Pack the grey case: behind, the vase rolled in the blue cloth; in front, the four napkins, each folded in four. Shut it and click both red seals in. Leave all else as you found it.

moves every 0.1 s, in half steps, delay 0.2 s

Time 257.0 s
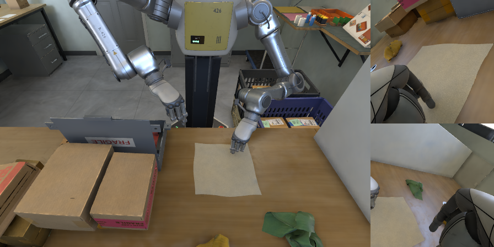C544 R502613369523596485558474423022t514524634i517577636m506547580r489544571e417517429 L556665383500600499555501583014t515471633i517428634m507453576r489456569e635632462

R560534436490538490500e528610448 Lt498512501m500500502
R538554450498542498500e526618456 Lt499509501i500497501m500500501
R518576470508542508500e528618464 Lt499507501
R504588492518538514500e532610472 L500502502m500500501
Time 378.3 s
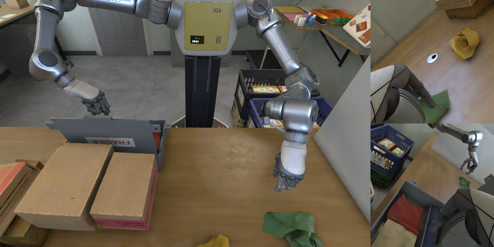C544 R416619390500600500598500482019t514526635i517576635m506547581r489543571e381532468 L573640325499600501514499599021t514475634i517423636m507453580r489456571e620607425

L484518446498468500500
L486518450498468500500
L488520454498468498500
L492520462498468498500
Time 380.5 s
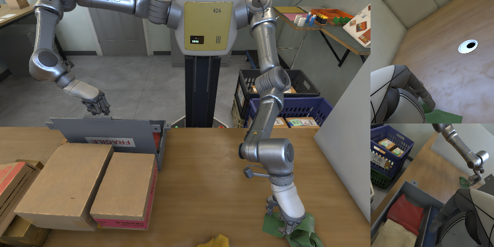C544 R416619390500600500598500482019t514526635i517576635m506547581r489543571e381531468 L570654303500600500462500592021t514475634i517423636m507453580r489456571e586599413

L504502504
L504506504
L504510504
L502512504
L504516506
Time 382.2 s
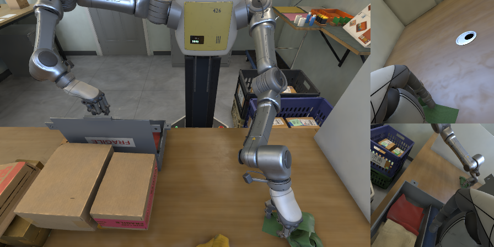C544 R416619390500600500598500482019t514526635i517576635m506547581r489543571e381531468 L571663304500600500462500592021t514475634i517423636m507453580r489456571e584601413

L500506504
L500508504
L502508506
L504504506
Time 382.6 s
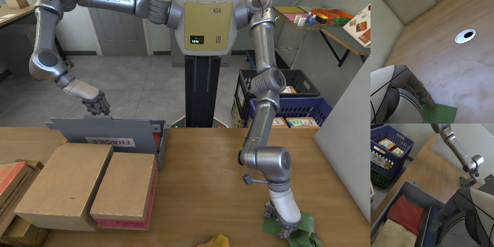C544 R416619390500600500598500482019t514526635i517576635m506547581r489543571e381531468 L571665303500600500462500592021t514475634i517423636m507453580r489456571e582600413

L504504506
hold
L502504506
Li499499500
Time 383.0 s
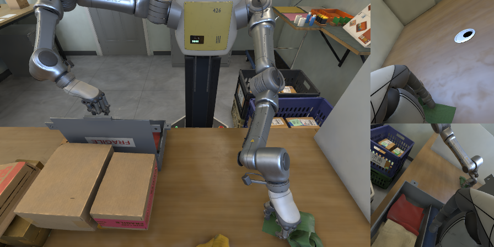C544 R416619390500600500598500482019t514526635i517576635m506547581r489543571e381531468 L571665303500600499462501593021t514475634i517423635m507453580r489456571e581600413

hold
Lt500499500i500501500
Lt500496500i500503500m500500499
Lt500492499i501507499m500500497r500500497
Lt501488498i502511498m500500496
Lt501489498i502511498m500500496r500500497
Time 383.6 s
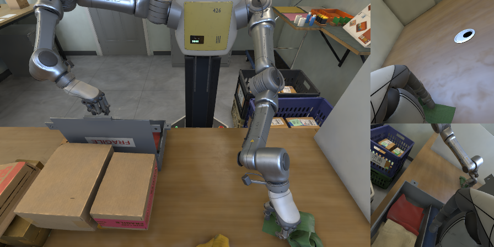C544 R416619390500600500598500482019t514526635i517576635m506547581r489543571e381532468 L571665303500600499462501593019t515474634i516424635m507453580r489456571e581600413

Lt500492498m500500497r500500497
Lt500495499i500505499m500500497r500500497
Lt500496499m500500497r500500497
Lt500497500i500503500m500500497r500499497
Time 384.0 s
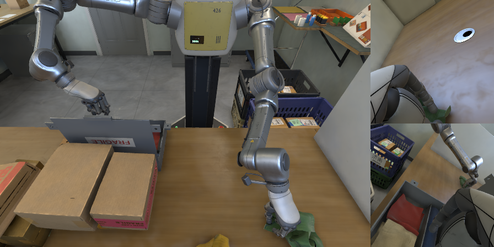C544 R416619390500600500598500482019t514526635i517576635m506547581r489543571e381532468 L571665303500600500462500593001t517462632i518436633m507453575r489456567e581600413

Lt499497500i500503500m500500497r500499497
L504502506t499498500m500500497r500499497
Lt499500500i499500500m500499497
Lt499501501i499498501r500499499
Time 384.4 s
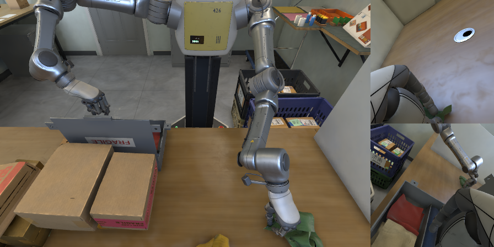C544 R416619390500600500598500482019t514526635i517576635m506547581r489543571e381531468 L571665303500600500462500592000t517459632i518440633m507453571r489455563e580600413

Lt499503501i499496501m500500501r500499500
Li499496502m500500503r500500502
Lt499504502i499496502m500501504r500501503
L502502508i499496502m500500504r500501504
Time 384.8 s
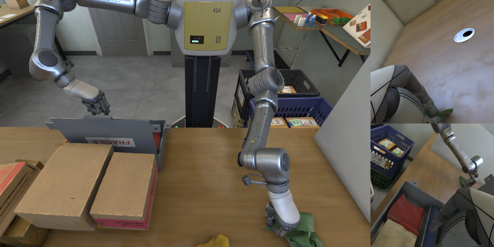C544 R416619390500600500598500482019t514526635i517576635m506547581r489543571e381532468 L571665303500600500462500593000t517459632i518439633m507452569r489454562e580600413

Lm499500504r500501503
Li500498501r500501503
Lm500500502
Lt500498500i500502500m500500502r500500502
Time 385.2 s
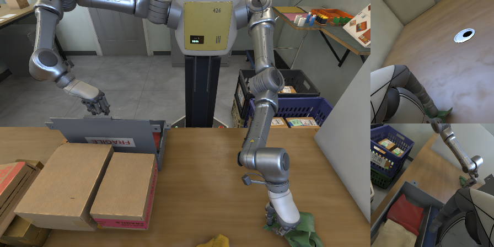C544 R416619390500600500598500482019t514526635i517576635m506547581r489543571e381532468 L570665303500600500462500593000t517460633i517438634m507453574r489456566e581600413

Lt500493498i501506498m500500499r500500499
Lt501488496i502511496m500500497r500500497
Lt501489497
Lt500490497m500500497r500499497
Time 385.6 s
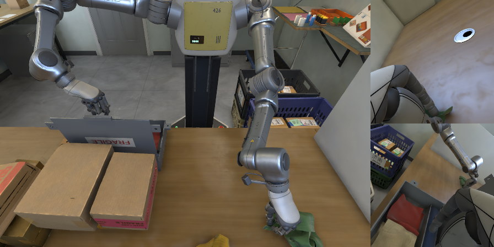C544 R416619390500600500598500482019t514526635i517576635m506547581r489543571e381532468 L570665303500600500462500593000t517458633i518442633m507453574r489456566e581600413

Lt500490497m500500497r500499497
Lt500490496i501509497m500500497r500499497
Lt500490496m500500497
Lt500490497m500499497r500499498
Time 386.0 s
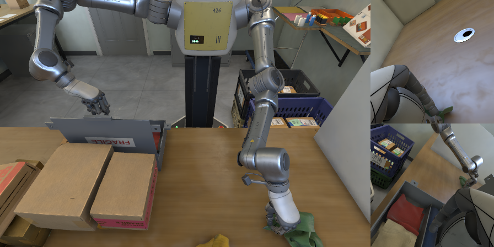C544 R416619390500600500598500482019t514526635i517576635m506547581r489543571e381532468 L570665303500600500462500593000t517458633i518442634m507452571r489455562e581600413

Lt501490497
Lt501489497r500499499
Lt501489496
L504502506t501489496i502509497
L504500506t501489496
L504494506t501489496
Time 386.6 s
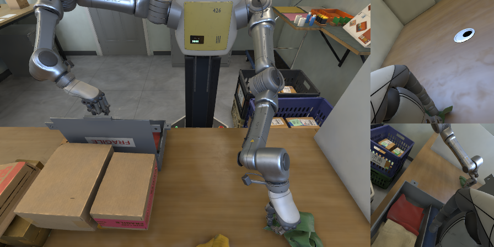C544 R416619390500600500598500482019t514526635i517576635m506547581r489543571e381532468 L570665303500600500462500593000t517458633i518442634m507451568r489454560e581600413

L504488506t501489496i501510496
L502478504t501489496
L502470506t501489496
L500462506500502500500t501489496
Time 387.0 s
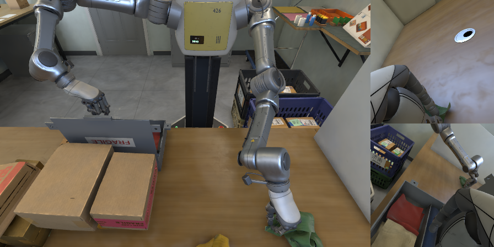C544 R416619390500600500598500482019t514526635i517576635m506547581r489543571e381532468 L571664303500600500462500592000t517458633i518442634m507451568r489454560e583601413

L502460506500506500500t501489496
L502452508500512500500t501489496e534494498
L500444514500516502500t501489496
L500432518502518502500t501489496
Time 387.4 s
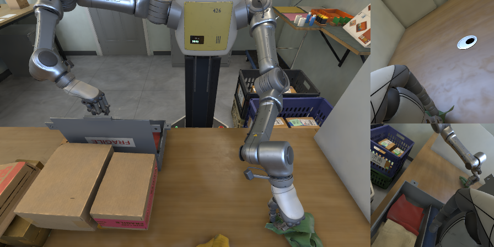C544 R416619390500600500598500482019t514526635i517576635m506547581r489543571e381532468 L571656304500600500465500594000t517458633i518442634m507451568r489454560e590601414

L500424520502518500500t501489496
L500422522500518500500t501489496
L498424524500518500500t501489496
L498428526502520502500t501489496
